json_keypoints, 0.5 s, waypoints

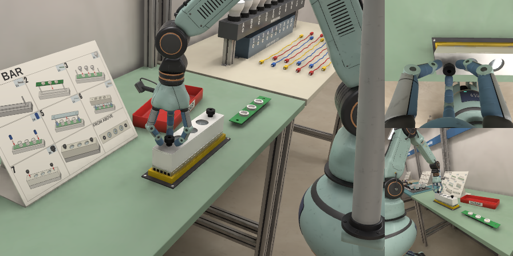R 383 150 105, 0 0 -100, -51 -86 0, 31, tips 0 -24 147, 20 12 146, -21 12 146. Base. Camera -145 1024 647, 42 -79 -45, -87 -49 5
{"arm": {"points": [382.1, 149.9, 225.1, 395.7, 172.3, 105.1, 369.6, 127.9, 105.0], "thumb": [0.0, -23.8, 146.9], "index": [20.3, 12.1, 146.2], "middle": [-20.5, 12.0, 146.2]}, "base": [0.0, 0.0, 0.000]}

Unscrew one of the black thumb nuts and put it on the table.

{"arm": {"points": [382.1, 150.2, 225.1, 390.4, 160.9, 105.1, 374.9, 139.3, 105.0], "thumb": [0.0, -14.6, 144.9], "index": [12.7, 7.6, 144.3], "middle": [-13.1, 7.6, 144.6]}, "base": [0.1, 0.4, 0.000]}
